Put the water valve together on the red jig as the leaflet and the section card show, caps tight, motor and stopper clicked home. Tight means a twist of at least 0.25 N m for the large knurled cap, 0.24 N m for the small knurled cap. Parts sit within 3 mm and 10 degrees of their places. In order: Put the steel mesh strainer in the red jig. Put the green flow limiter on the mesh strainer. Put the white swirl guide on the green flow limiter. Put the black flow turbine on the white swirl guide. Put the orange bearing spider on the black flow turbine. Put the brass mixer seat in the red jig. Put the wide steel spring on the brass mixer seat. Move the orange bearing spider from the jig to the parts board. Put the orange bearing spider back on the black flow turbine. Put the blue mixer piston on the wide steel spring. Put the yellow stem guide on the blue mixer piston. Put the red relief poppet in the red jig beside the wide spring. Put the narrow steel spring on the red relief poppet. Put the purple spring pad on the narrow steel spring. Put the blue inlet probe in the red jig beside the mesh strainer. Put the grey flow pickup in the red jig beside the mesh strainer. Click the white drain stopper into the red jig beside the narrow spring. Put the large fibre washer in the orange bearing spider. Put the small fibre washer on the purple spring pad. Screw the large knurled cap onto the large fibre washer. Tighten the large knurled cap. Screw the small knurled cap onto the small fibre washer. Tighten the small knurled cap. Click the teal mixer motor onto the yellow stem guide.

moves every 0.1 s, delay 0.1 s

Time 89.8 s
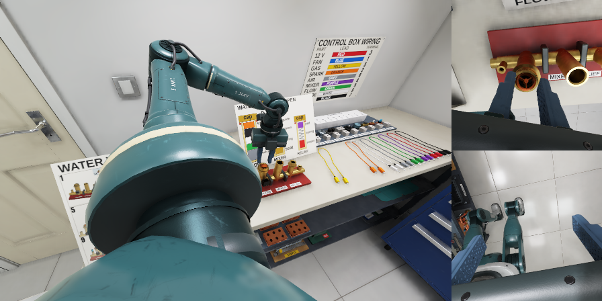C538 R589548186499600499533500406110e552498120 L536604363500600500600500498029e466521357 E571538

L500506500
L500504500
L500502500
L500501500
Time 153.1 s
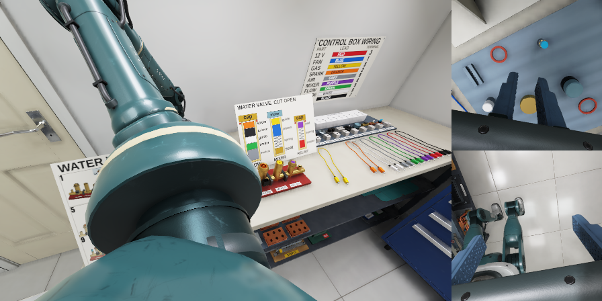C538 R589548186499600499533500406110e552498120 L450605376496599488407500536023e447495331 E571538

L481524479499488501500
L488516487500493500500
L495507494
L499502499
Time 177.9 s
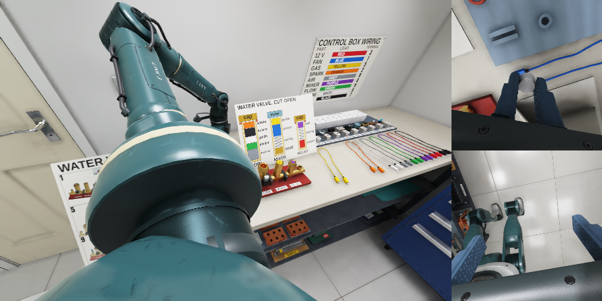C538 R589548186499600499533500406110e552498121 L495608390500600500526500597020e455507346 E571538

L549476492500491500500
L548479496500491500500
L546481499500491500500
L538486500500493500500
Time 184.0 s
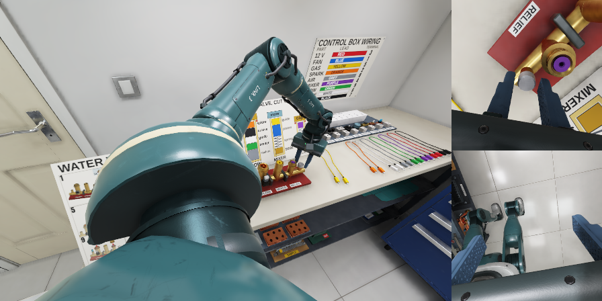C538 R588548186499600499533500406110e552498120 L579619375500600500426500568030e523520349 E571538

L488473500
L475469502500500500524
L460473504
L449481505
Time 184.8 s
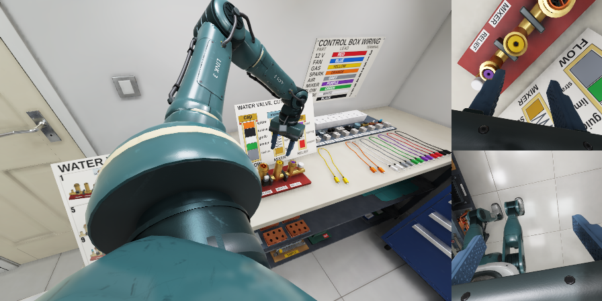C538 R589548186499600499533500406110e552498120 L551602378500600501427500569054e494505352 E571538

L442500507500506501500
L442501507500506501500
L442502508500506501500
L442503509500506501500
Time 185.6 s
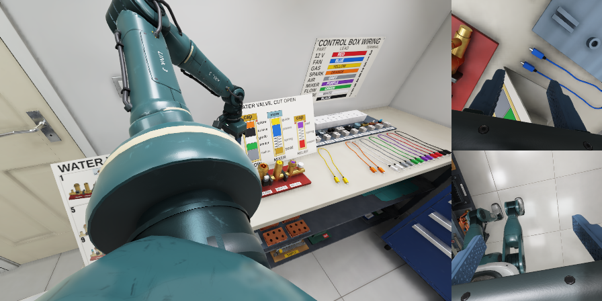C538 R589548186499600500533500406110e552498120 L503603384501600500440500580054e459501344 E571538

L444506513500506501500
L445506513500506501500
L445507515501506500500
L445508516501506500500
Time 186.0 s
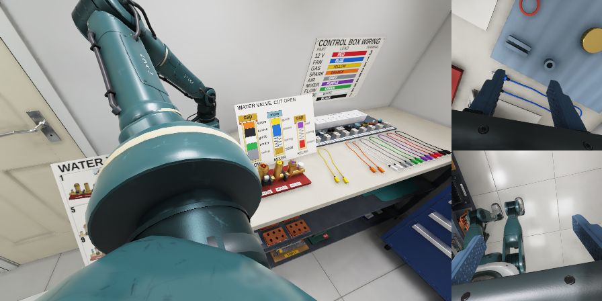C538 R589548186499600500533500406110e552498120 L479606389500600500448500585054e449502339 E571538

L446509517500504500500
L447510517500502500500
L447512519
L447513520
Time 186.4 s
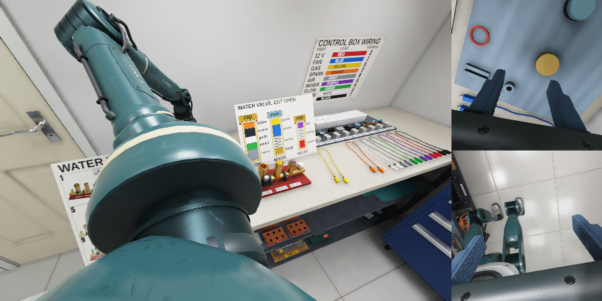C538 R589548186499600500533500406110e552498120 L455609396501600500453501588054e441508338 E571538

L448514521
L450516522
L453521522
L458524520
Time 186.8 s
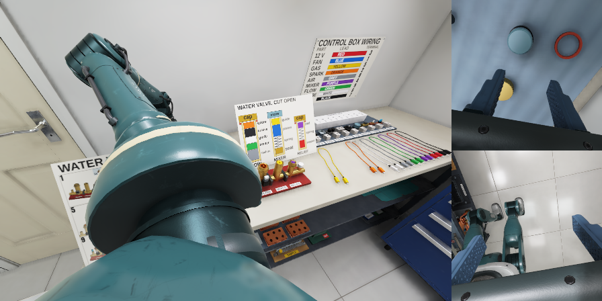C538 R589548186499600500533500406110e552498120 L433615404500600499453501588054e437520341 E571538

L469525515
L482522509
L492514505
hold
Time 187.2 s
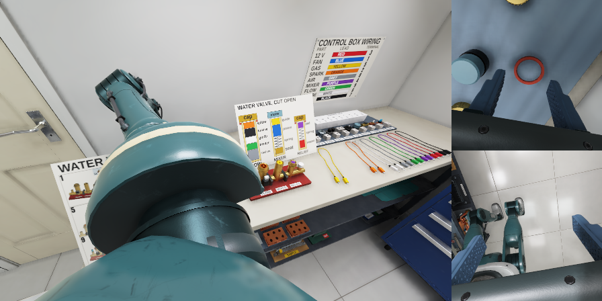C538 R589548186499600500533500406110e552498120 L420625410500600499453501588054e439536347 E571538

hold
hold
L501506499
L501511498
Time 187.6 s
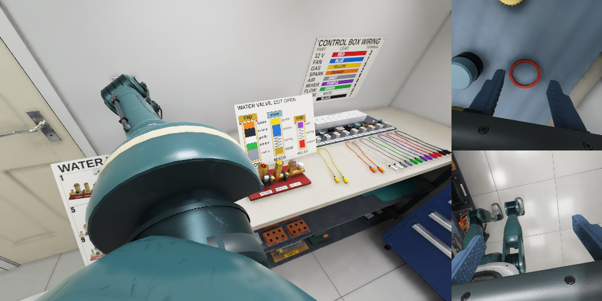C538 R589548186499600500533500406110e552498120 L419626411500600500453500588054e440537347 E571538

L501512499
L500510500
L501507500
L500504500
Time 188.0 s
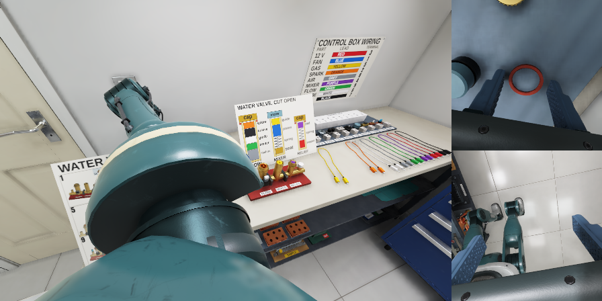C538 R589548186499600499533500406110e552498120 L419631410500600500453500588054e441540348 E571538

hold
L500501500
hold
L500500500500500500480
hold
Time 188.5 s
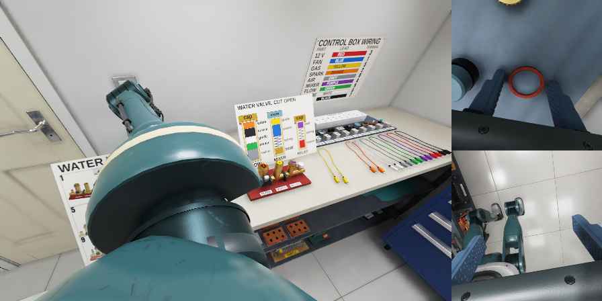C538 R589548186499600499533500406110e552498120 L419632410500600500453500588054e441541348 E571538

hold
hold
hold
hold
L500500500500500500490
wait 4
L500495500
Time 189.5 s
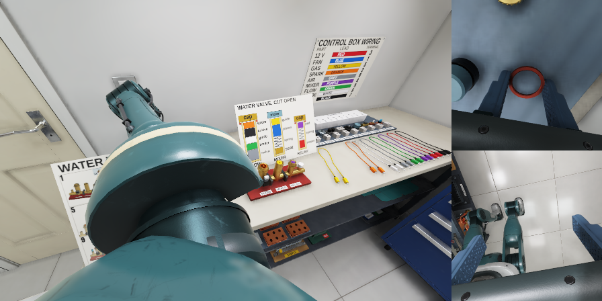C538 R589548186499600499533500406110e552498120 L419632410500600500453500588042e441541348 E571538

L502489501
L515483503
L531479506
L542477502500496500500
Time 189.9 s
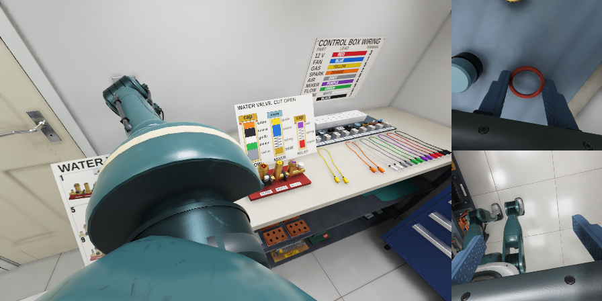C538 R589548186499600499533500406110e552498120 L422628411500600500453500588042e441537348 E571538

L547476495500492500500
L550477487500489499500e499467490
L550479482499487499500e500470489
L549481479499486500500
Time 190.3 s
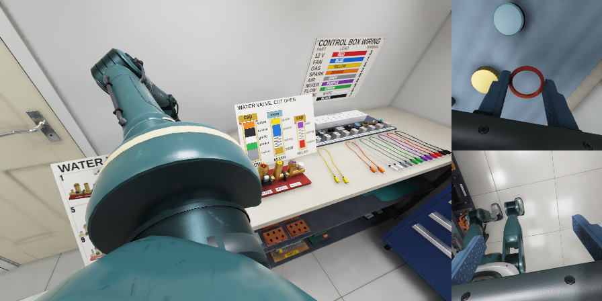C538 R589548186499600499533500406110e552498120 L441618409499600500445499583042e442523345 E571538

L548483477499485500500
L548485474499485500500
L547487473499485499500
L546488472500485499500
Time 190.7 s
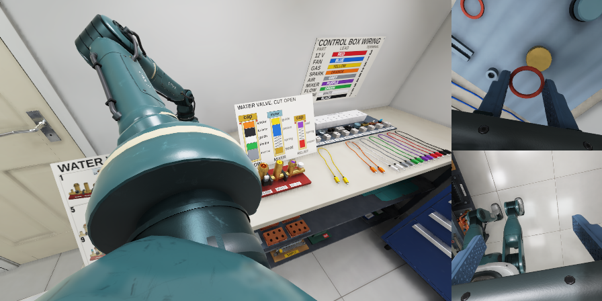C538 R589547186499600499533500406110e552498121 L461611400499600500428499570042e445510342 E571538

L546489472500485500500
L547491472499486500500
L547492472499486500500
L547492472499486500500e520486500
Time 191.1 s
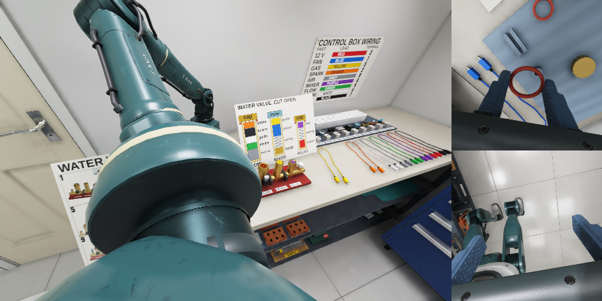C538 R589548186500600499533500406110e552498121 L482606388500600500415500553042e452501340 E571538

L547493472499488500500e521488502
L548495473500492500500e523491503
L548496474e525493505
L548497475
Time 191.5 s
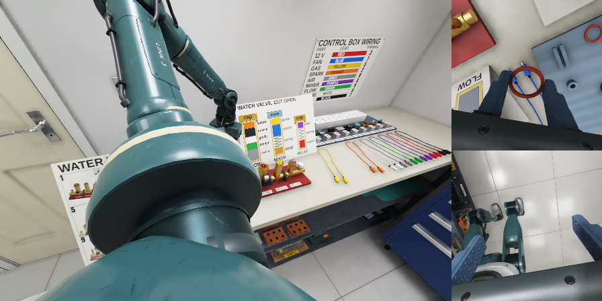C538 R589548186500600499533500406110e552498120 L502603377500600500408500539042e462495341 E571538

L548497476
L548499477
L545500481
L537502485
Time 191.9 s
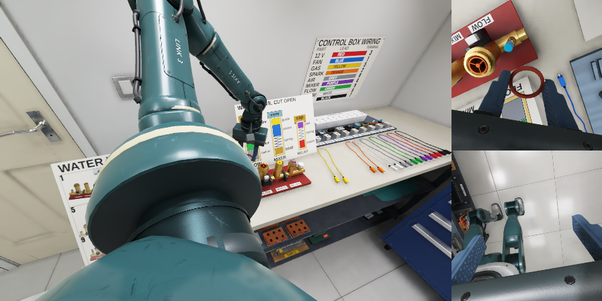C538 R589548186499600499533500406110e552498120 L523603366500600500408500538042e474494344 E571538

L528502490500500500500
L516501496
hold
L500500500
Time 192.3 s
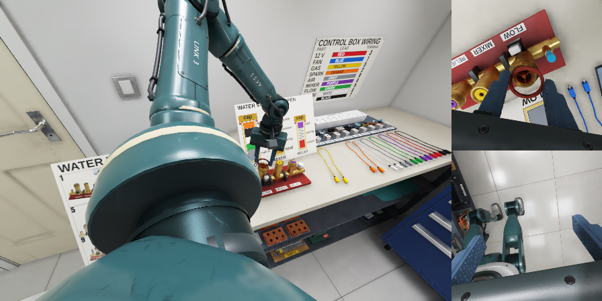C538 R588548186499600499533500406110e552498120 L535603361499600500408499538042e484495346 E571538

hold
L500501500499500500500
L501504500493501503500
L502506500487501505500
